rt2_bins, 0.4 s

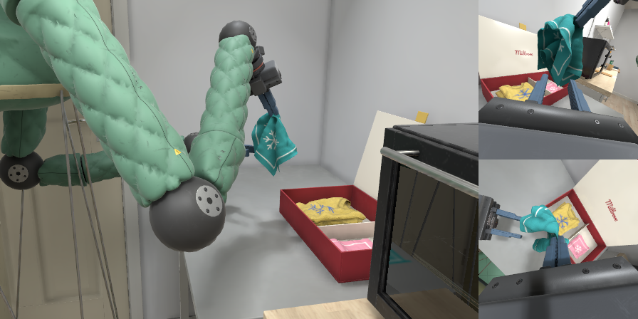R 622 -49 339, 52 16 -84, 79 -45 41, 2. L 592 36 212, 57 -82 9, -82 -57 0, 40. Base. Camera 199 -1071 506, 30 92 -26, 95 -31 1

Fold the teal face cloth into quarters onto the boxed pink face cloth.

0 128 128 128 128 128 128 248 135 117 128 128 128 131 162 128 128 128
